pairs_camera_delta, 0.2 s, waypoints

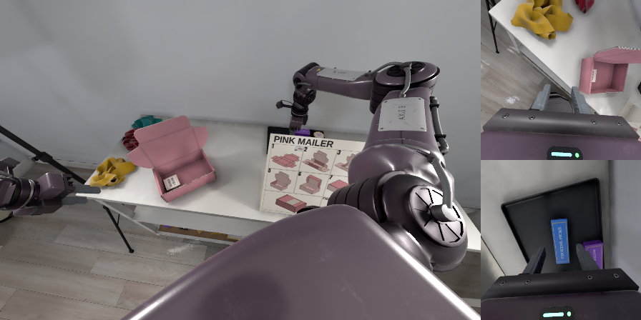R 250 -128 790, 0 61 79, 28 -76 59, 60. L -454 105 479, 20 24 95, 81 -59 -2, 41. Base. Head -33 53. Camera 611, 0 -60 -80

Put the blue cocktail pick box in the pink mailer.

R: position x=-1 y=+19 z=+27 rotation rx=+0.0 ry=-0.1 rz=+0.1 | L: position x=+0 y=-1 z=+0 | base forward=+0 left=+0 turn_left=+0.0 | head pan=+0.1 tilt=+0.0
